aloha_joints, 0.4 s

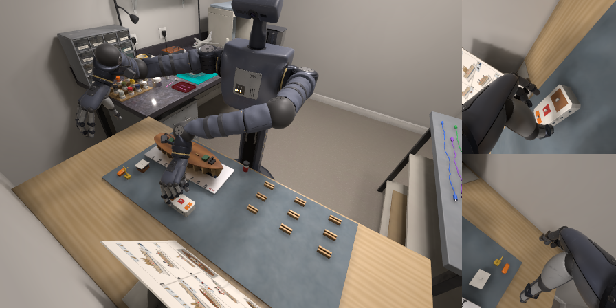R joints 77 51 -51 94 -119 88 -147, 618 -304 234, 0 0 -100, 100 0 0, 96, tips 15 -12 123, 21 106 124, 4 106 125, -13 107 122, -28 104 102. L joints 96 3 -112 75 56 -74 71, 638 -5 61, 7 34 -94, -99 11 -4, 43, tips 15 -7 125, 16 -86 125, 6 -44 74, -10 -40 66, -21 -39 59. Torso joints 619. Base. Camera 963 327 671, -67 -30 -67, -45 89 6
[1.668, 0.050, -1.954, 1.315, 0.975, -1.291, 1.245, 0.45, 0.015, -0.007, 0.125, 0.016, -0.086, 0.125, 0.006, -0.044, 0.074, -0.010, -0.040, 0.066, -0.021, -0.039, 0.059, 1.346, 0.893, -0.897, 1.639, -2.074, 1.540, -2.569, 1.00, 0.015, -0.012, 0.123, 0.021, 0.106, 0.124, 0.004, 0.106, 0.125, -0.013, 0.107, 0.122, -0.028, 0.104, 0.102, 0.619, 0.000, 0.000, 0.000]

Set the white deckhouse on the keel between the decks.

[1.628, 0.035, -1.988, 1.289, 0.946, -1.257, 1.274, 0.45, 0.015, -0.007, 0.125, 0.016, -0.087, 0.125, 0.006, -0.044, 0.074, -0.010, -0.041, 0.065, -0.021, -0.039, 0.059, 1.345, 0.894, -0.897, 1.641, -2.075, 1.539, -2.568, 1.00, 0.015, -0.012, 0.123, 0.021, 0.106, 0.124, 0.004, 0.106, 0.125, -0.013, 0.107, 0.122, -0.028, 0.104, 0.102, 0.620, 0.000, 0.000, 0.000]
